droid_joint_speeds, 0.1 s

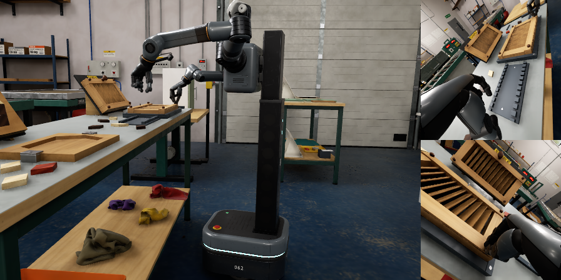R joints 25 75 -38 134 42 -65 55, 515 -202 917, 1 0 -100, 98 19 1, 0, tips 16 42 123, 24 51 125, 6 49 124, -13 41 60. L joints 91 136 -99 123 123 -50 -36, 400 478 996, 0 0 -100, -87 50 0, 26, tips 17 -17 108, 27 -75 109, 6 -43 74, -13 -41 66. Torso joints 618. Base. Camera -315 1898 1051, 27 -95 -17, -96 -28 2

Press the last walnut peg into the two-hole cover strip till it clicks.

[-0.03, 0.03, 0.02, 0.02, 0.01, 0.02, 0.00, 1.00, -0.005, -0.015, 0.001, 0.000, 0.009, 0.001, 0.000, 0.010, 0.000, 0.000, -0.004, 0.015, 0.00, 0.01, 0.00, 0.01, 0.00, 0.00, 0.00, 0.73, 0.000, 0.000, 0.000, 0.000, 0.000, 0.000, 0.000, 0.000, 0.000, 0.000, 0.000, 0.000, 0.000, 0.000, 0.000, 0.00]
